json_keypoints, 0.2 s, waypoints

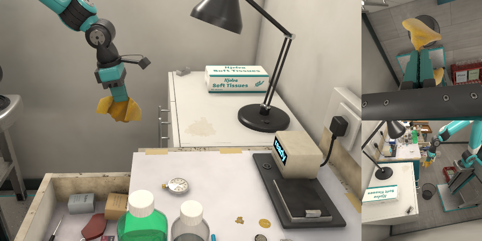R 644 -139 906, 21 -1 -98, -5 -100 0, 2. Camera 759 -980 1318, 7 86 -51, 100 -6 3
{"arm": {"points": [618.9, -137.2, 1022.9, 644.7, -127.7, 905.5, 643.6, -149.7, 905.6]}}

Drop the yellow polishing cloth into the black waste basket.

{"arm": {"points": [572.0, -118.4, 1005.7, 593.5, -109.5, 887.5, 592.4, -131.2, 887.6]}}
